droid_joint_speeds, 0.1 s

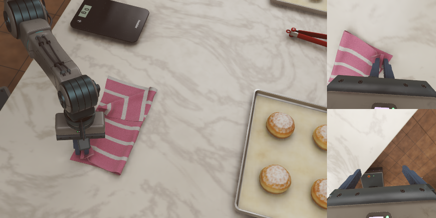R joints 48 0 68 0 -116 0, 724 -240 184, 0 0 -100, 0 -100 0, 110. L joints 29 -3 75 -3 -104 -22, 644 211 23, 0 0 -100, -39 -92 0, 10. Torso joints 916. Camera 1259 -33 990, -51 39 -77, 51 86 10

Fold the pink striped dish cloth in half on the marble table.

[0.00, 0.00, 0.00, 0.00, 0.00, 0.00, 0.00, 0.00, 0.00, 0.00, 0.00, 0.00, 0.00, 0.77, 0.000]
